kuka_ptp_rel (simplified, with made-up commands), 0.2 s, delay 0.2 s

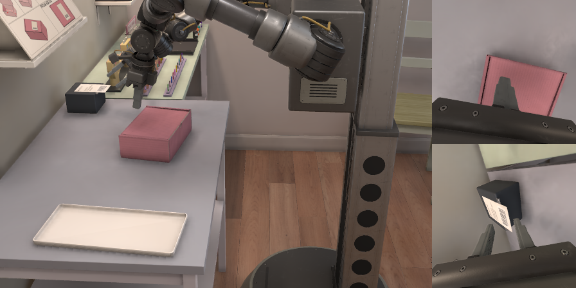R joints 87 45 -112 83 -12 -16 22, 755 -308 105, 78 27 -56, -58 -2 -82, 38. L joints 117 1 -126 92 -52 14 -6, 579 46 159, 21 -3 -98, -12 -99 1, 0. Torso joints 683. Base. Camera 149 1578 798, 11 -89 -44, -99 -12 -2

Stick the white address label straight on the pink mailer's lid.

R: PTP_REL {A1 -0.34, A2 -0.77, A3 0.07, A4 -1.17, A5 0.09, A6 0.38, A7 0.03}
L: PTP_REL {A1 -0.11, A2 0.01, A3 -0.09, A4 -0.25, A5 0.06, A6 0.11, A7 -0.20}
L: GRIP(0.3)
